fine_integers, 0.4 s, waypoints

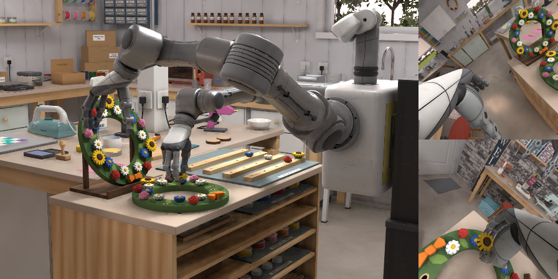R 543 187 960, -1 -1 -100, -11 99 -1, 38, tips 14 24 134, 26 79 135, 7 78 135, -11 47 60. L 523 498 1151, 0 0 -100, -100 0 0, 104, tips 9 10 133, 25 -112 135, 6 -113 135, -11 -113 131. Base. Camera -546 1704 1421, 53 -82 -19, -84 -54 1
54309,18665,95953,1740,-31290,144,3764,1427,2425,13377,2613,7857,13497,726,7761,13474,-1081,4675,6029,52339,49787,115130,22210,-22201,-39,10370,877,992,13309,2488,-11246,13485,649,-11257,13531,-1134,-11319,13130,0,0,0

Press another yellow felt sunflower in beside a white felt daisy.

54902,24288,94690,1705,-31388,29,2289,1730,5786,12266,2376,6021,13011,651,6109,12882,-1079,4602,6064,52343,49787,115137,22202,-22198,-15,10370,877,991,13309,2491,-11246,13485,653,-11257,13531,-1134,-11320,13130,-10,7,1
